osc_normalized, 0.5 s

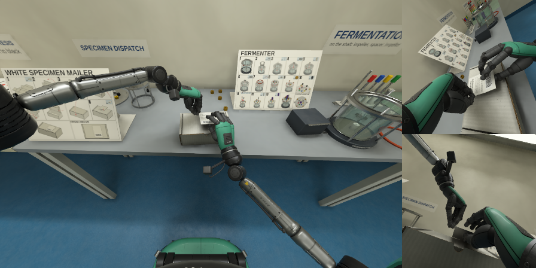R 547 -36 920, 86 40 -30, 35 -6 93, 16, tips 16 40 124, 23 70 128, 5 71 124, -13 74 122, -27 76 110. L 600 26 933, 5 -9 -99, -48 87 -11, 0, tips 15 -47 122, 22 -54 126, 4 -49 125, -13 -51 122, -27 -53 109. Base. Head 0 40. Camera 139 0 1294, 68 0 -73, 0 -100 0

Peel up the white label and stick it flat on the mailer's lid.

[0.000, 0.000, 0.000, 0.000, 0.000, 0.000, 0.69, 0.000, 0.000, 0.000, 0.000, 0.000, 0.000, 0.000, 0.000, 0.000, 0.000, 0.000, 0.000, 0.000, 0.000, 0.000, 0.103, -0.310, -0.051, 0.016, 0.021, -0.112, 1.00, -0.008, 0.066, 0.023, 0.001, -0.033, 0.013, -0.008, -0.019, 0.009, 0.000, 0.000, 0.000, 0.000, 0.000, 0.000, 0.000, 0.000, 0.000, 0.000, 0.000]
